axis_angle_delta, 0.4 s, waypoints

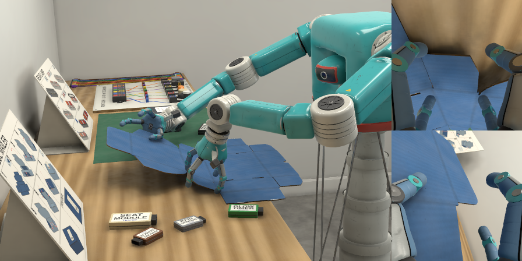R 702 -93 897, 59 81 5, 76 -58 30, 96, tips 0 -55 123, 54 0 123, 0 54 123, -55 0 123. L 540 206 833, 27 -28 -92, 75 66 1, 93, tips 0 53 123, 54 0 123, 0 -53 123, -54 0 123. Base. Camera 713 1724 1372, -10 -96 -26, -99 12 -4

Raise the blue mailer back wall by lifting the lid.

right position: -0.1 -0.8 0.0; thumb: 0.0 0.0 0.0; index: 0.0 0.0 0.0; middle: 0.0 0.0 0.0; ring: 0.1 0.0 0.0
left position: 0.0 -0.1 1.3; rotation: -0.35 -0.94 0.00 0.6; gripper: 7.6; thumb: 0.0 -1.2 0.1; index: -1.1 0.0 0.0; middle: 0.0 1.2 0.0; ring: 1.1 0.0 0.0
base: 0.0 0.0 0.0
